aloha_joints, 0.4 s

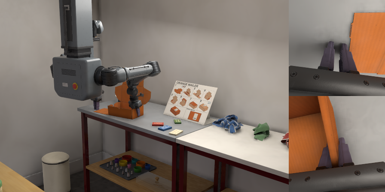R joints 97 25 -119 104 -58 -18 -15, 513 -115 27, 32 1 -95, 3 -100 0, 13. L joints 101 44 -128 93 -60 6 -49, 504 317 12, 0 0 -100, -13 -99 0, 16. Torso joints 734. Base. Camera -1683 -1734 790, 80 56 -22, 58 -82 0
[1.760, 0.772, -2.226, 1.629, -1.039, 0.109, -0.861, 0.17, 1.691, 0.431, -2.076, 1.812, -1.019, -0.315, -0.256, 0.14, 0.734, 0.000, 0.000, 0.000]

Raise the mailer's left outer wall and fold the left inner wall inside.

[1.753, 0.758, -2.219, 1.637, -1.039, 0.097, -0.838, 0.17, 1.678, 0.433, -2.085, 1.812, -1.002, -0.333, -0.261, 0.00, 0.733, 0.000, 0.000, 0.000]
